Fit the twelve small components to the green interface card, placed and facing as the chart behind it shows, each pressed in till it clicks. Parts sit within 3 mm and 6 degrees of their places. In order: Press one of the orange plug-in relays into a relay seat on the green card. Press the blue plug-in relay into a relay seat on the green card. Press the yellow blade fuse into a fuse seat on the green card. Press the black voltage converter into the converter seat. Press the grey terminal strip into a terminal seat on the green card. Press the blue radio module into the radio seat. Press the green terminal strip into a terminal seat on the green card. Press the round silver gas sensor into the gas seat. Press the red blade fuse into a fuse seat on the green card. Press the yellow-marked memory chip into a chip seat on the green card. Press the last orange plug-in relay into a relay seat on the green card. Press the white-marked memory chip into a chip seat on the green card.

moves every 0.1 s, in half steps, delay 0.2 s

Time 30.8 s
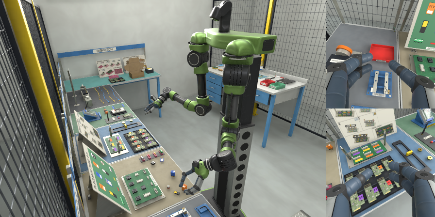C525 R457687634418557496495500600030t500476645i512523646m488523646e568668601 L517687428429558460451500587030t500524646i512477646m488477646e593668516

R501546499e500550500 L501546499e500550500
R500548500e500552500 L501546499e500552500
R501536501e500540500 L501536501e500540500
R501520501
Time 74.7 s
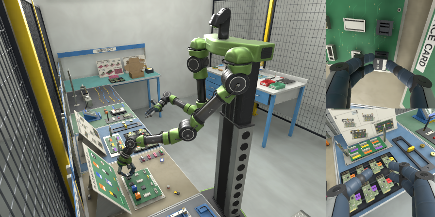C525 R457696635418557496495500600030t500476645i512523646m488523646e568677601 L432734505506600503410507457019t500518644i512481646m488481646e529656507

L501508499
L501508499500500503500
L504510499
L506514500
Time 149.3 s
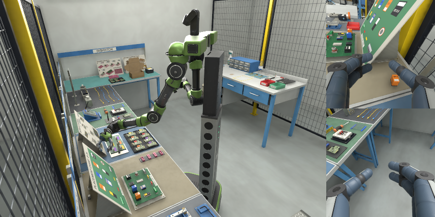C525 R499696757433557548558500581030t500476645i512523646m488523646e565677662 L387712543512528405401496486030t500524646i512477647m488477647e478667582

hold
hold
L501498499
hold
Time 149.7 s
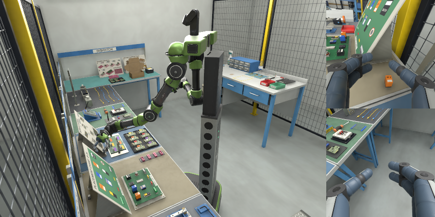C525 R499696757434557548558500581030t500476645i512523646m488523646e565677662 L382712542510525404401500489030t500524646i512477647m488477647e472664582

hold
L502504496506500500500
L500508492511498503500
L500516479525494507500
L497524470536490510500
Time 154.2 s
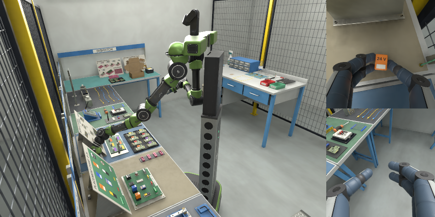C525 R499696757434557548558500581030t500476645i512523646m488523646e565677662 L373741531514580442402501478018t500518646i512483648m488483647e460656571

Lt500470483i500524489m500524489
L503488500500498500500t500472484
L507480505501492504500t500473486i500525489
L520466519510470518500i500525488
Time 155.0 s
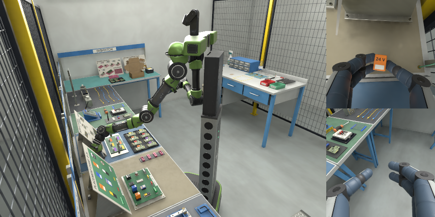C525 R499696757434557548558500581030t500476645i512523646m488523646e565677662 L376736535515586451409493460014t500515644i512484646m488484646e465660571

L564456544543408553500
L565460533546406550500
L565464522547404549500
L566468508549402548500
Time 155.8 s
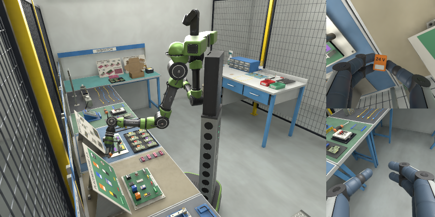C525 R499696757434557548558500581030t500476645i512523646m488523646e565677662 L396724546484599502495501400014t500515644i512484646m488484646e490673571

L559488452551400535500
L558490445549400531500
L555492439550400528500
L556494433550400528500t500474487m500525488
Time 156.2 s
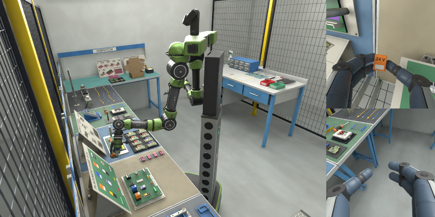C525 R499696757433557548558500581030t500476645i512523646m488523646e565677662 L404722540459590513544532417014t500515644i512484646m488484646e501676569

L556498431550400525500
L556498428550400525500
L555500426551400524500
L555500426550400522500
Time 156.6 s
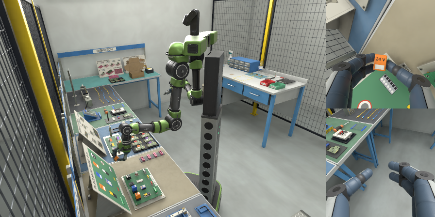C525 R499696757433557548558500581030t500476645i512523646m488523646e565677662 L412721529439579508572559463014t500515644i512484646m488484646e510677569

L553502425551400521500
L553502425551402521500
L551504425554402521500
L552506426556402520500
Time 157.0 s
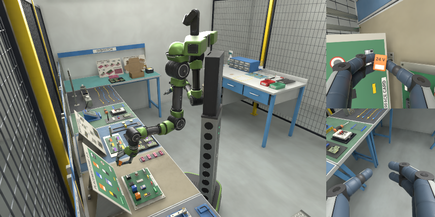C525 R499696757433557548558500581030t500476645i512523646m488523646e565677662 L420721517429570492568570522014t500515644i512484646m488484646e515677570

L552508429557402521500
L549512432558402520500
L549516434561404517500
L547522441564404517500
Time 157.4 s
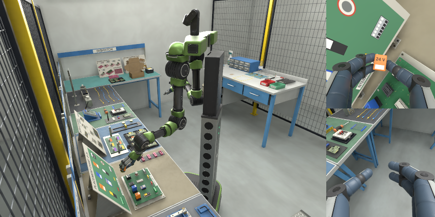C525 R499695757433557548558500581030t500476645i512523646m488523646e565677662 L428722505431567474533562571014t500515644i512484646m488484646e518677571

L545528448567408515500
L540534458565416512500
L534536469559426511500
L525532480545444508500
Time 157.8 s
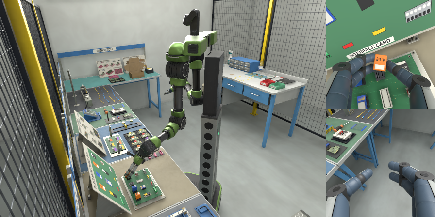C525 R499695757433557548558500581030t500476645i512523646m488523646e565677662 L436726495441573465484532593014t500515644i512484646m488484646e518677571

L518524490532462506500t500475488i500526487
L512512495520480504500
L506506497510490502500
hold
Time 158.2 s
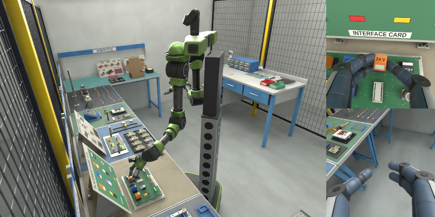C525 R499695757433557548558500581030t500476645i512523646m488523646e565677662 L440731492448579467455507589014t500516644i512484646m488484646e518677570

hold
hold
L503504500499500499500
L503508500497498500500
L504510502
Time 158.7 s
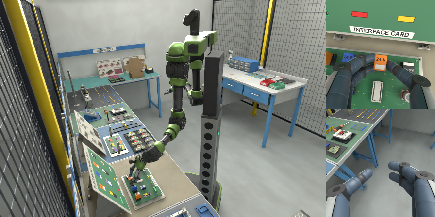C525 R499695757434557548558500581030t500476645i512523646m488523646e565677662 L440732492449580468453505588014t500516644i512484646m488484646e518677570

L501510501
L501508501
L501510501
L501514501
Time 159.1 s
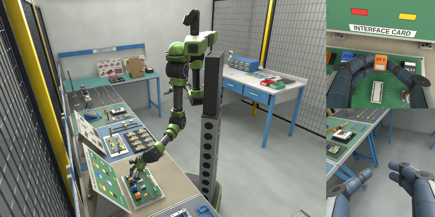C525 R499695757433557548558500581030t500476645i512523646m488523646e565677662 L440733492449579467452506587014t500516644i512484646m488484646e518677570

L501520501
L504526502
L506532503
L504538504
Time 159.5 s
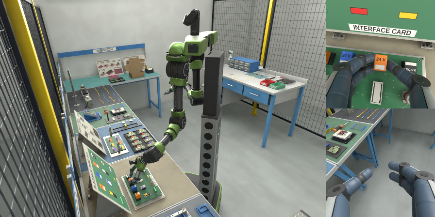C525 R500696757433557548558500581030t500476645i512523646m488523646e565676662 L440734492448579466452506587014t500516644i512484646m488484646e518677570

L504540504t500472485i500523490m500523490
L504536504
L505530506
L503516503
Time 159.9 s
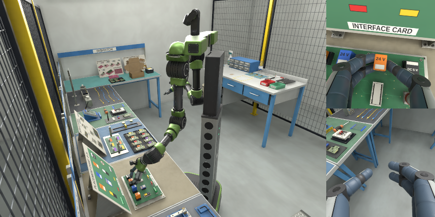C525 R500696758433557548558500581030t500476645i512523646m488523646e565676662 L440735492448578465452506587014t500515643i512484646m488484646e518677570

L501504501
L500500500
L500502500503500497500
L503502500
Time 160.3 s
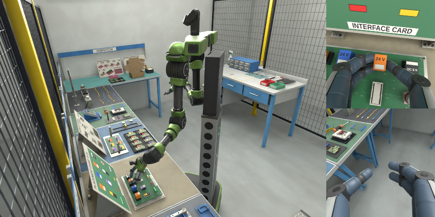C525 R499696758433557548558500581030t500476645i512523646m488523646e565677662 L440735492449579466452506587014t500515643i512484646m488484646e518677570

hold
hold
L501500499500500500500
hold
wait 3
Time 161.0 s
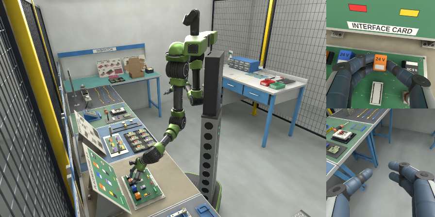C525 R499695757434557548558500581030t500476645i512523646m488523646e565677662 L440735492449579466452506587014t500515643i512484646m488484646e518677570

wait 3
R503498500 Lt500475487i500523490m500523490
R510492505500504500500 Lt500487495i500512496m500511496
R521482511500508500500 L501498499t500501500i500500501m500500501
R540464523500516500500 L501490501t500501500i500498500m500498500
R559446533497526500500 L501478501t500502500i500497500m500497500
R577426546490536498500 L501460501t500503499i500497499m500497499
R591410556483544496500 L510440505t500507500i500493499m500494499
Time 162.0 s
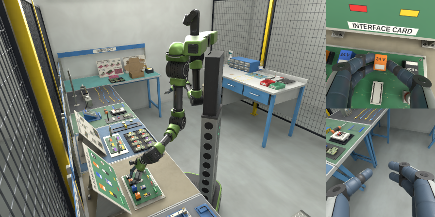C525 R502693759435557550561500579030t500476645i512523646m488523646e564677662 L440735492449579466452506587018t500518644i512482647m488482647e518677570

R598402560475552496500 L536418516497502503500t500507501i500494500m500494500
R599398562469556498500 L565400530496504504500
R599398562463558501500 L590394543t500503501
R598398560459560505500 L602398550496502501500
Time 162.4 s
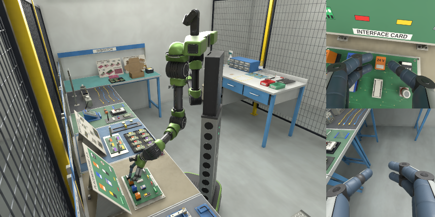C525 R515680767448563558577504564030t500476645i512523646m488523646e563677666 L442727493449579466452506587030t500523644i512476646m488477646e519678572

R598402560456562508500 L604414552499500499500t500501501
R596404559453564510500 L597434547
R595408560450564513500 L576458536504498496500
R596412559448564517500 L553480525506498497500
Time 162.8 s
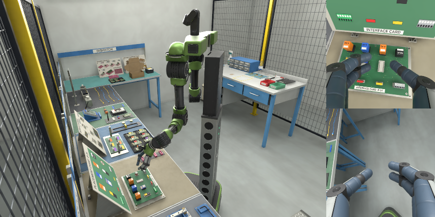C525 R531664777466575557593516533030t500476645i512523646m488523646e562677682 L456711500448578465453508588034t500526645i512475647m488475646e523677584

R599416562448564520500 L531494513
R602422562448562520500
R600434560454554517500 L506500500501498499500
R592446554462546515500
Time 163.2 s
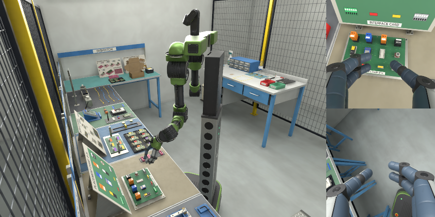C525 R547651787477587544596528493030t500476645i512523646m488523646e567672706 L466705505449579466452506588035t500526646i512475647m488475646e524676590

R573462542473532511500 L501500499
R552476528483522508500
R530486516
hold
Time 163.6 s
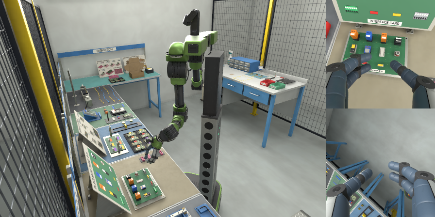C525 R561642796479594528587531461030t500476645i512523646m488523646e575663723 L467705506449579466452506587035t500526646i512475647m488475646e524676591

hold
hold
hold
hold
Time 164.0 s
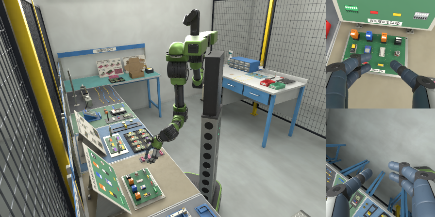C525 R565640799479594526584531456030t500476645i512523646m488523646e577661726 L467705506450579466451506587035t500526646i512475647m488475646e524676591

L500502497
L499504496
R500498494
hold
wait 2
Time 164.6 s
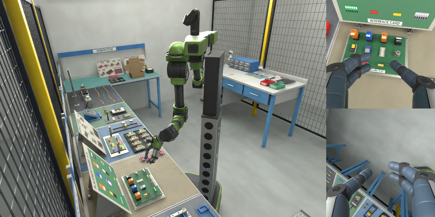C525 R565640799479594526584531456030t500476645i512523646m488523646e577661726 L467706505450579466451506587035t500526646i512475647m488475646e524676591

hold
B500500501
B500499504
B500498509
B500497514
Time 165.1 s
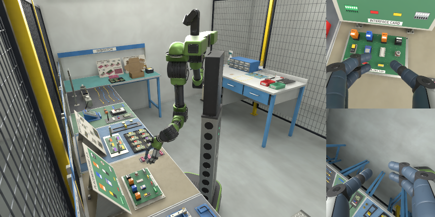C525 R565640798479594526584531456030t500476645i512523646m488523646e577661726 L467706505450579466451506587035t500526646i512475647m488475646e524676591

B500496518
B499495523
B499495528
B500494532
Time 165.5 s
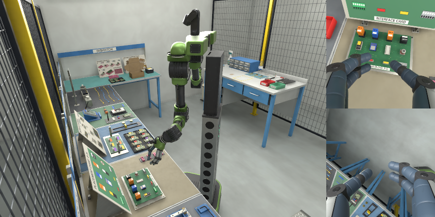C525 R557640800477594525586531460030t500476645i512523646m488523646e573661727 L473706502451579464447506585035t500526646i512475647m488475646e525676590

R500498497 B500493536
B499491541
L500500497 B499491545
B500490549
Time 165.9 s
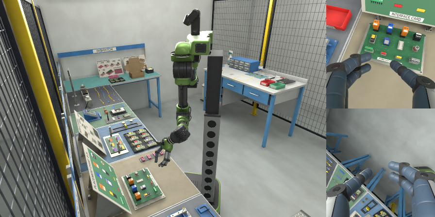C525 R540640801475594522590531469030t500476645i512523646m488523646e564661731 L486706497455579459439506579035t500526646i512475647m488475646e529676590

B500489553
B499488557
B499488560
B500487564
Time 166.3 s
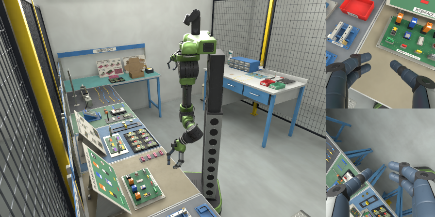C525 R513640800472594518594531483030t500476645i512523646m488523646e549661734 L507706491462579453428506569035t500526646i512475647m488475646e535676589

B500487567
B500486570
B500485572
B500485575
